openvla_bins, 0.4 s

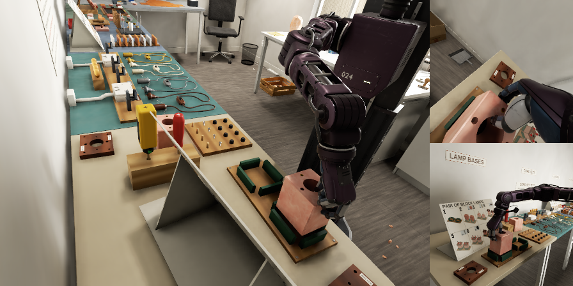R 229 126 545, -24 60 76, 37 78 -50, 23, tips 13 22 104, 21 58 105, 5 59 105, -9 36 47, -18 35 43. Base. Camera 519, 10 -81 -57

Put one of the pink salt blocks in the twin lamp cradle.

126 144 139 129 129 132 26 128 128 128 128 128 128 128 128 128 128 128 128 128 128 128 128 128 128
